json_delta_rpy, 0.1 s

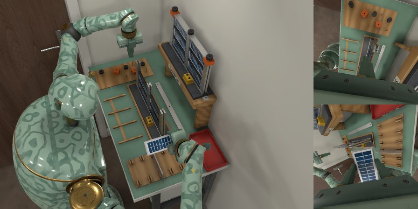R 431 -78 262, -3 71 -71, 3 -70 -71, 55. L 408 433 268, 0 0 -100, 100 4 0, 0. Base. Camera 176 -625 1259, 20 58 -79, 95 -32 1

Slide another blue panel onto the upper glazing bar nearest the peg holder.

{"right": {"grip": 0.45}, "left": {"position": {"x": -0.2, "y": -4.1, "z": 0.2}, "rotation": {"roll": -0.5, "pitch": -0.2, "yaw": -0.7}}}
